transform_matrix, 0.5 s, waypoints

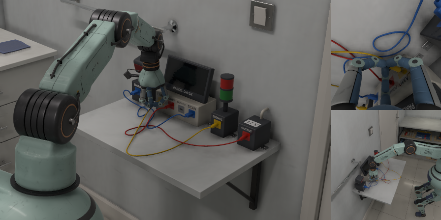R 649 112 820, 5 -2 -100, 96 -27 5, 1, tips 0 -7 134, 9 4 133, -9 4 133. Base. Camera -916 -806 1666, 79 44 -43, 49 -87 1
matrix: 0.269 0.962 0.048 0.649 0.963 -0.269 -0.017 0.112 -0.003 0.051 -0.999 0.820; gripper: 0.001; thumb: 0.000 -0.007 0.134; index: 0.009 0.004 0.133; middle: -0.009 0.004 0.133
base: 0.000 0.000 0.000

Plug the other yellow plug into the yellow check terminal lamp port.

matrix: 0.269 0.954 0.129 0.659 0.963 -0.266 -0.039 0.110 -0.003 0.135 -0.991 0.820; gripper: 0.006; thumb: 0.000 0.008 0.122; index: -0.010 -0.006 0.118; middle: 0.010 -0.005 0.118
